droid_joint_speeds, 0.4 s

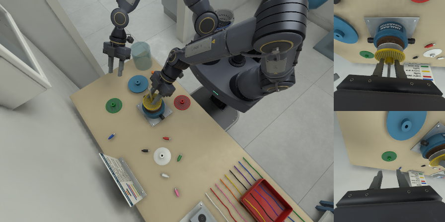R joints 35 20 23 106 6 22 -55, 539 -280 152, 57 30 -77, -47 88 0, 40. L joints -38 45 8 107 -87 41 106, 482 -76 113, 64 -6 -77, 10 100 0, 30. Torso joints 515. Base. Camera 619 238 746, -22 -33 -92, -79 62 -3

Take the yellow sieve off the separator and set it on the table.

[0.00, 0.00, 0.00, 0.00, 0.00, 0.00, 0.00, 0.64, 0.00, -0.03, 0.02, -0.01, 0.05, 0.01, -0.05, 1.00, 0.000, 0.000, 0.000, 0.000]
